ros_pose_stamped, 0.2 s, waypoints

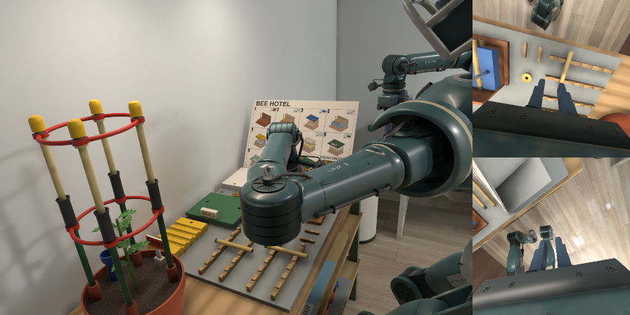R 329 -228 194, 0 1 -100, 3 -100 -1, 18. L 305 306 117, 1 0 -100, -37 93 -1, 26. Base. Camera -202 807 566, 75 -54 -37, -61 -78 -11
right_pose: {position: {x: 0.3285, y: -0.2281, z: 0.1938}, orientation: {x: -1.000, y: -0.014, z: 0.002, w: 0.005}}
right_gripper: {position: 0.0175}
left_pose: {position: {x: 0.3054, y: 0.3065, z: 0.1173}, orientation: {x: -0.186, y: 0.982, z: -0.002, w: 0.006}}
left_gripper: {position: 0.0255}
base: {forward: 0.0000, left: 0.0000, turn_left: 0.000}

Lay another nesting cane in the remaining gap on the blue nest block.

left_pose: {position: {x: 0.2888, y: 0.3360, z: 0.1053}, orientation: {x: -0.182, y: 0.983, z: 0.001, w: 0.003}}
